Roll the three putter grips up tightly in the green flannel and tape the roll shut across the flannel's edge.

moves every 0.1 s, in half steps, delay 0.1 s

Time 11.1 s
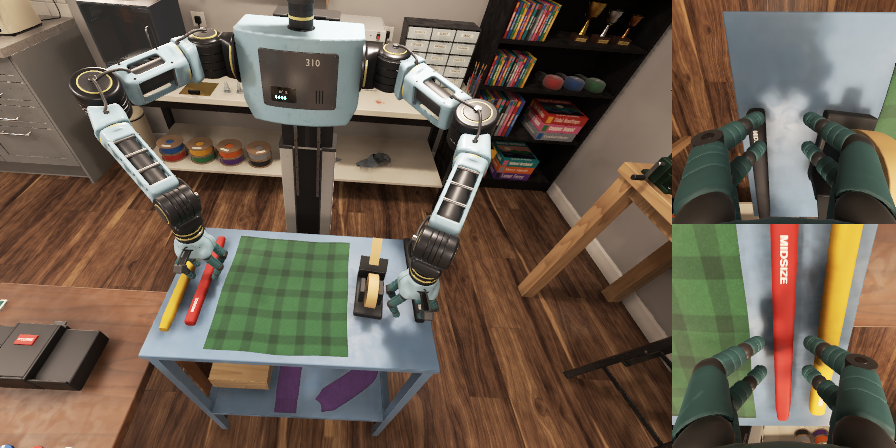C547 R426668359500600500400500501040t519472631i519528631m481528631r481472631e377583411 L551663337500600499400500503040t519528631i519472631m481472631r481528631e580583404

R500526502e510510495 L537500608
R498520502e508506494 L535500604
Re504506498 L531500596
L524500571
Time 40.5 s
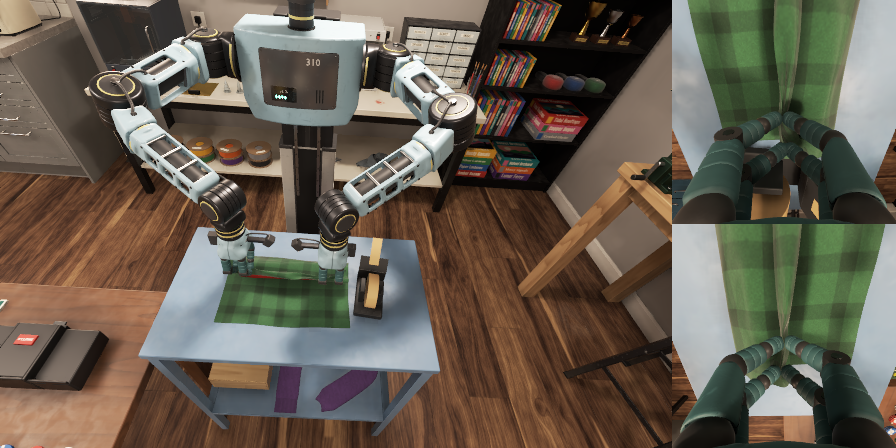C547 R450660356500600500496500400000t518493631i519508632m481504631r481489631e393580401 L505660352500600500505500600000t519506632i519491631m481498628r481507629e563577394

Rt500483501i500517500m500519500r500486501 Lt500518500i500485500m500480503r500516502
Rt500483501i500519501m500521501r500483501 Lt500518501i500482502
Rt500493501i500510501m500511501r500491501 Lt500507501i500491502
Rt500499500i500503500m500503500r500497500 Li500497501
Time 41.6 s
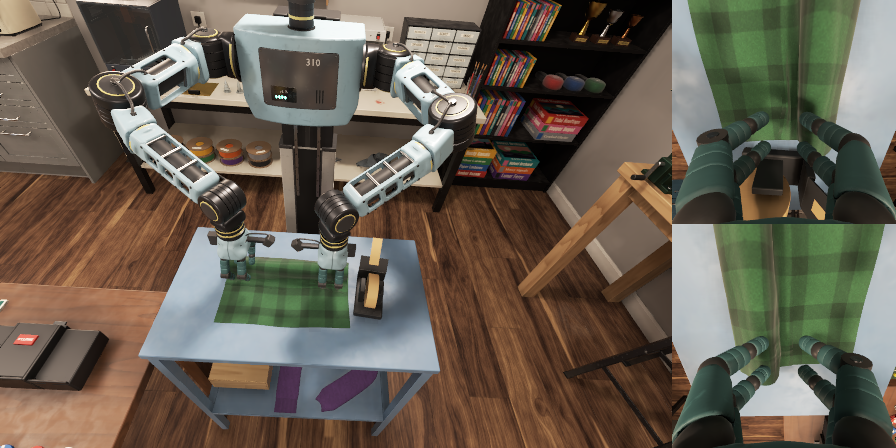C547 R450660356500600500496500400031t518477631i519523631m481524631r481477631e393580401 L505660352500600500505500600031t519524631i519477631m481477631r481523631e563577394

R497496438 L497496442
R498498430 L495498434
R496506430 L495506434
R497516434 L497516440
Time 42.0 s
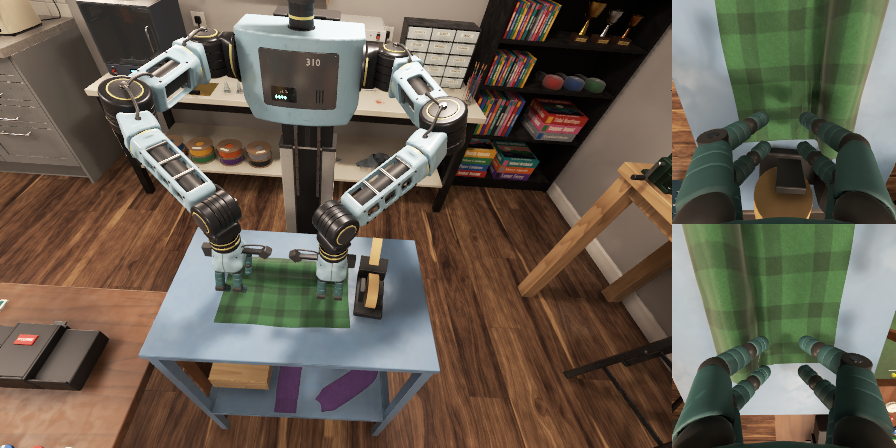C547 R450660346500600501496501400031t518477631i519523631m481524631r481477631e399582399 L504660343500600501505499600031t519524631i519477631m481477631r481523631e557579392

R497526442 L497526448
R496532452 L498530458
R498522470 L499522474
hold
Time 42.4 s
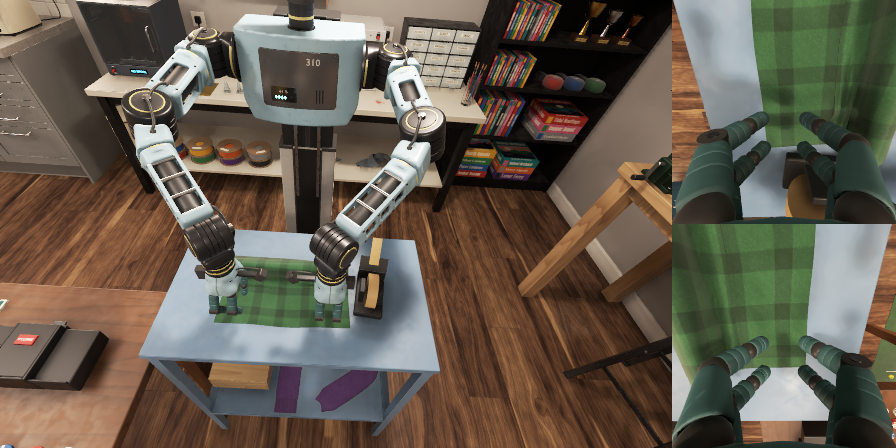C547 R449664335501600501496501400031t518477631i519523631m481524631r481477631e409586397 L504664333500600501505499600031t519524631i519477631m481477631r481523631e547584391

hold
hold
hold
hold
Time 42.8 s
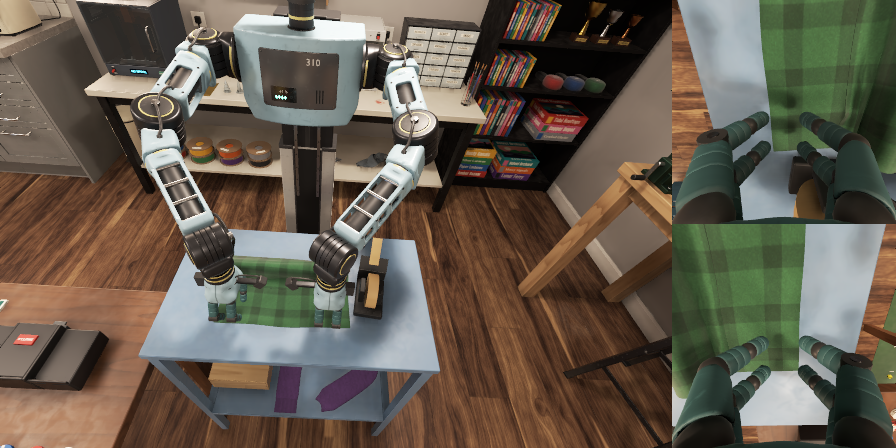C547 R449665333500600500496500400031t518477631i519523631m481524631r481477631e411587397 L504665331500600501505499600031t519524631i519477631m481477631r481523631e545585391

hold
R500516502500498500500t500505500i500495500m500495500r500505500 L500514502500496500500t500497499i500505498m500504499r500497499
R500530500500496500500 L500530502500494500500t500487496i500520493m500519494r500482494
R500536498i500496500 L500534502500494500500t500497499i500506498m500505498r500496499
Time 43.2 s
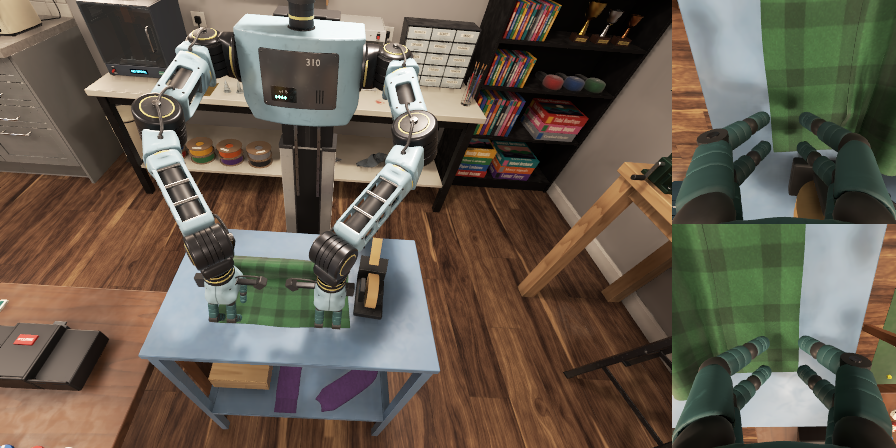C547 R449667333500600500496500400027t518479631i519521631m481522631r481479631e412588397 L504667331500600501504499600027t519522631i519479631m481479631r481522630e545586391

R500530498500496500500t500506498i500492498m500492498r500508498 L502530502498496500500t500488496i500519493m500519493r500482494
R500524502t500501500i500499500m500499500r500501500 L502524502t500504502i500495503m500495503r500505503
R502518504t500499500 L500518504t500496500i500506499m500507499r500494499
R500512504 L500510504t500506503i500489504m500489504r500509504
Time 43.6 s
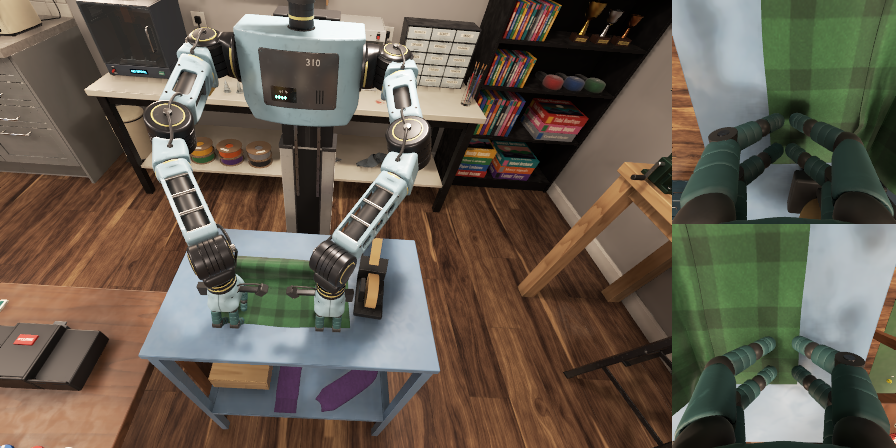C547 R449672332501600501498501400017t518483630i519516630m481517630r481484630e416592397 L504673331500600500501500600008t519515629i519491628m481490628r481511628e543589391

Ri500503501r500498501 L500504504
Rm500503501 Lt500505502
Ri500503501r500497501 Lt500505502i500494502m500493502r500506502
R500506504500500500500t501498501i500504501 Lm500494502
